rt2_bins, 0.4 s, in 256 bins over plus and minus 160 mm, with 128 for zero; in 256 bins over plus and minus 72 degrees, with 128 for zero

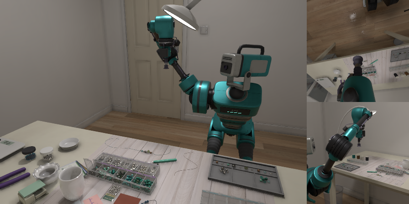R 345 -305 276, 0 0 -100, 0 100 0, 40. Camera 1185 -25 428, -87 -36 -33, -37 93 -2

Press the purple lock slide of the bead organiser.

0 135 121 107 178 87 91 0
